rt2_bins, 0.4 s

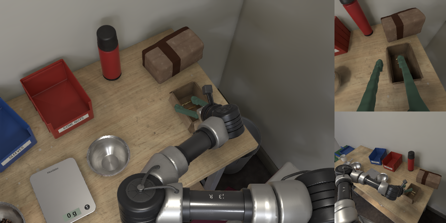R 516 -67 114, 67 -14 -72, -21 -98 0, 46. Camera 120 450 1271, 32 -34 -88, -68 -73 4

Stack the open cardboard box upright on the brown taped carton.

0 128 135 127 128 128 128 132
